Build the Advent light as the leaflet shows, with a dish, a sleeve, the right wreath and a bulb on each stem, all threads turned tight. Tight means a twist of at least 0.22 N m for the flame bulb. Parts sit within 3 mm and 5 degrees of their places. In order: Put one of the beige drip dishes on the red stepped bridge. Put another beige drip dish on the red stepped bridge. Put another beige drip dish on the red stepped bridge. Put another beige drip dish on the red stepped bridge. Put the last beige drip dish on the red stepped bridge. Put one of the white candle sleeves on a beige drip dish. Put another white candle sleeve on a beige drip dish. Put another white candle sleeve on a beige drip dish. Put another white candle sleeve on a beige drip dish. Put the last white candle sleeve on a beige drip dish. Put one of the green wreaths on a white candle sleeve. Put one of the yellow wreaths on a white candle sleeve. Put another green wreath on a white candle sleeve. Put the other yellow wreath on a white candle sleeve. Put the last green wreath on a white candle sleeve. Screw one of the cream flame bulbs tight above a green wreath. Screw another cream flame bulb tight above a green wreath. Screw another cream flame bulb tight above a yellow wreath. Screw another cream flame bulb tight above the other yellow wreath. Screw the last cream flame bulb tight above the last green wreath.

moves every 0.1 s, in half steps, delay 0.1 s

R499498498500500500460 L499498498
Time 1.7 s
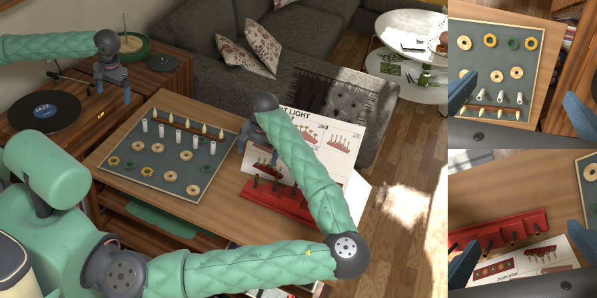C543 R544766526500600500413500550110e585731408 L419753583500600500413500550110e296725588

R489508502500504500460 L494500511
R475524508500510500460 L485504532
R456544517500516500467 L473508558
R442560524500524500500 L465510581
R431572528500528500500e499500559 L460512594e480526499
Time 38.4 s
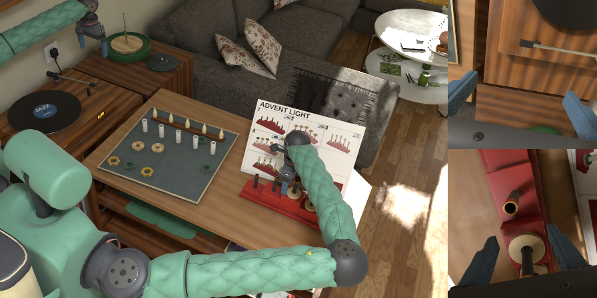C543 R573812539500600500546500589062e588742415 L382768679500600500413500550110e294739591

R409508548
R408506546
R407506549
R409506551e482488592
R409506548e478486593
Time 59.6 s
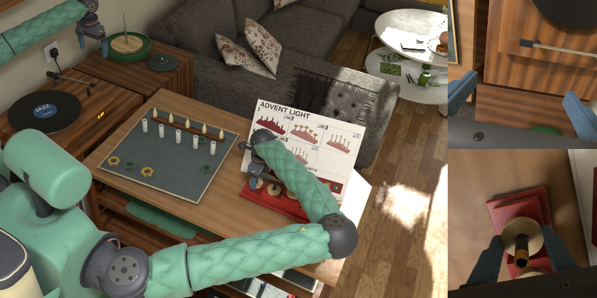C543 R552826550500600500547500588049e587744430 L382768679500600500413500550110e294739591

R500518497
R500508497500500500513
hold
hold
hold
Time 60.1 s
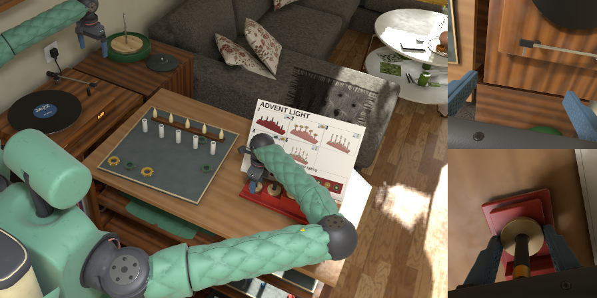C543 R552828550500600500547500588062e587745431 L382768679500600500413500550110e294739591

hold
hold
R499476498
R494454502
R483436520e491474529
R469432540500500500474e485468553
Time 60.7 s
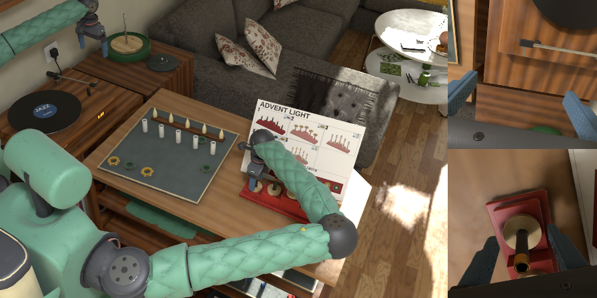C543 R551822551500600500547500588062e587744431 L382768679500600500413500550110e294739591

R453454559e479476579
R442480574e473488600
R435494583e468494610
R435498583e464500611
R438498581e460502606
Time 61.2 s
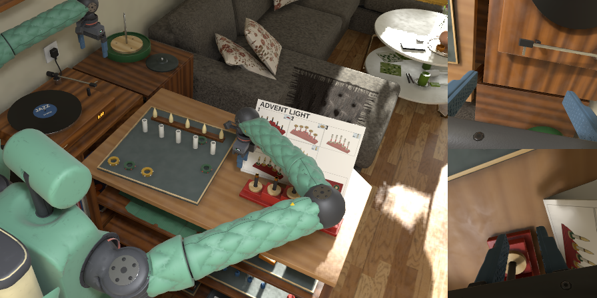C543 R535814572500600499547500588036e579737455 L382769680500600500413500550110e294739591

R435500581e456504605
R435498581e452506606
R439500580e451510599
R441504575e448510593
R447508567
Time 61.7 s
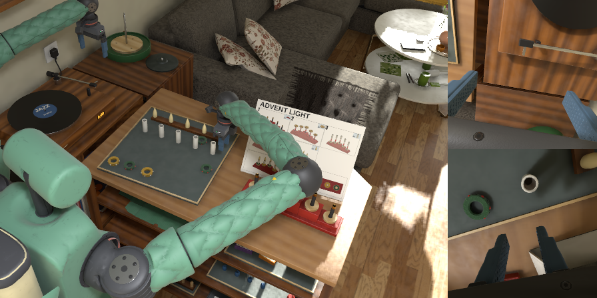C543 R517816595500600499547501588036e567736480 L382768679500600500413500550110e294739591

R461510550
R474510531
R489506512
hold
hold
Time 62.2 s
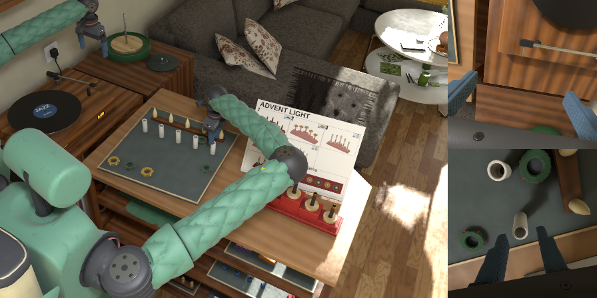C543 R511818603500600500547500588036e562738489 L382768679500600500413500550110e294739591

hold
R499514496
R498530494
R498540494
R499538496
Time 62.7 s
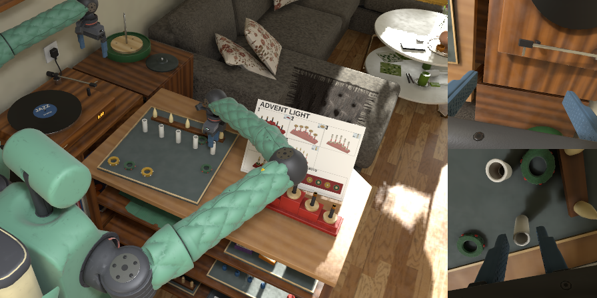C543 R510823603500600500547500588036e562740489 L382768679500600500413500550110e294739591

R499532496
R500520497
R500510497501500502500
hold
hold
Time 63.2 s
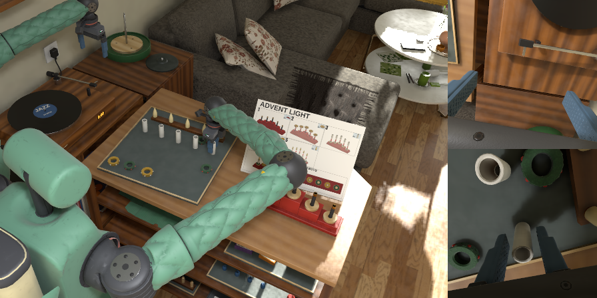C543 R510830602500600500547500588036e562744490 L382768679500600500413500550110e294739591

R500496497500500500475
hold
hold
hold
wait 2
R500476497
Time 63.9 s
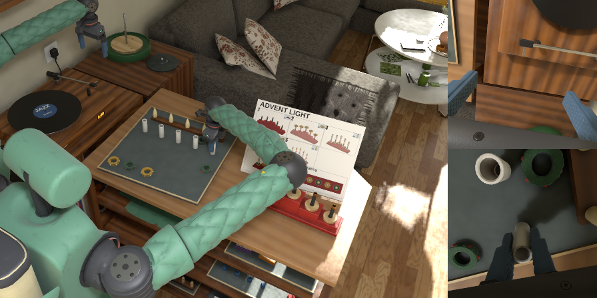C543 R510830602500600500547500588020e562744490 L382768679500600500413500550110e294739591

R503450497e491484508
R511426491e496470495
R520412480
R542422463
R563438448
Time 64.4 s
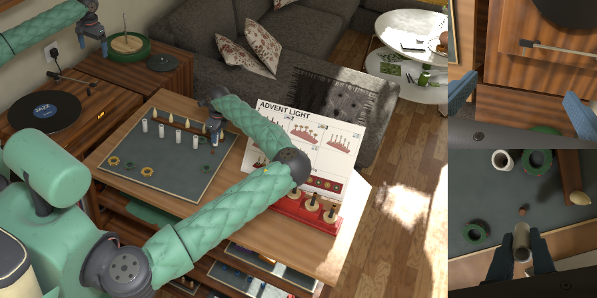C543 R515812598500600500547500588020e565735482 L382768679500600500413500550110e294739591

R576456439
R580466433e534494436
R578470434
R580468433
R578468434
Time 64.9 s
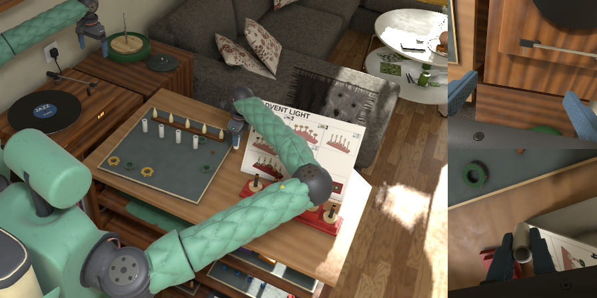C543 R536802582500600500547500588020e576733461 L382768679500600500413500550110e294739591

R581468432e526502435
R578472434e521502439
R581472432e520504438
R581476432e518510439
R582480433e517514437
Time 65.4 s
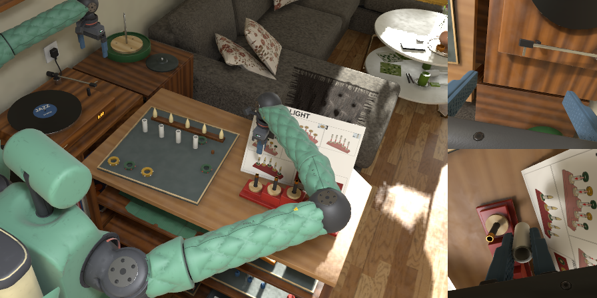C543 R558795563500600500547500588020e583733438 L382768679500600500413500550110e294739591

R583486430e515518439
R583490430e514520440
R581496432e511518445
R584500432e509518447
R581502432e508520451
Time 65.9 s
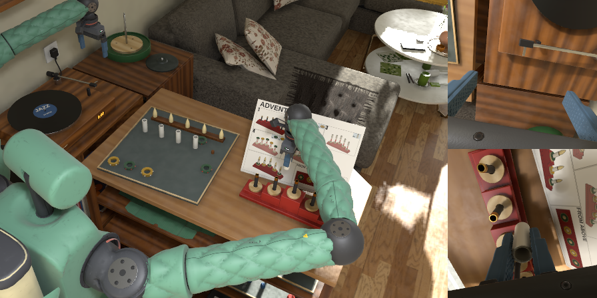C543 R579794547499600500547500588020e586736421 L382768679500600500413500550110e294739591

R583502430e506522449
R583502430e505522454
R581502432e503520458
R580502433e501518459
R580504433e501520465
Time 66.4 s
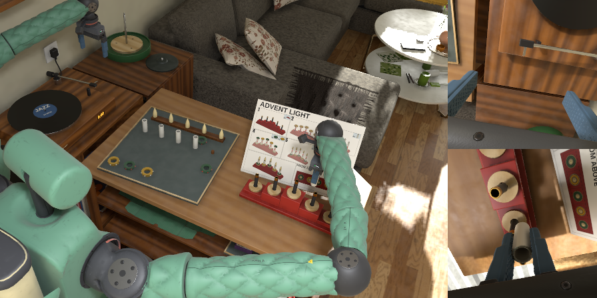C543 R602795528499600500547500588020e588742403 L382768679500600500413500550110e294739591

R575506437e501520470
R569510442e500518476
R548512458e499508487
R529512472
R512504487
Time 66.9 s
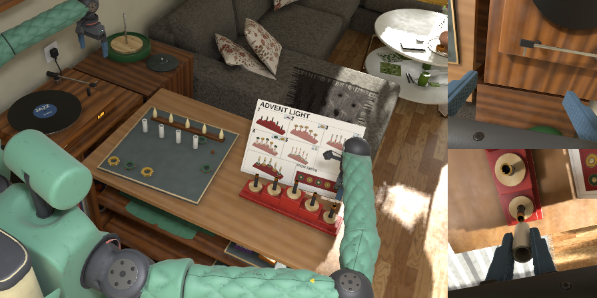C543 R620798514499600500547500588020e587747391 L382768679500600500413500550110e294739591

hold
hold
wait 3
R494496500
hold
hold
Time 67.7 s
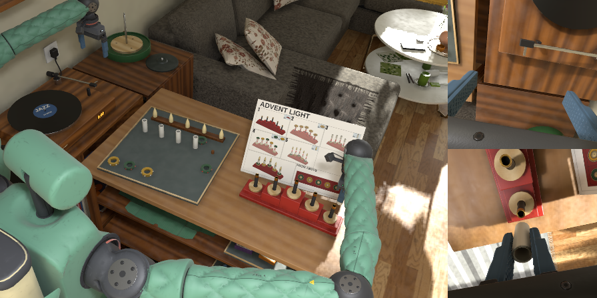C543 R620799513500600500547500588020e587747390 L382768679500600500413500550110e294739591

hold
R493500501
R488504505
R487508506
R487510506
R490510504
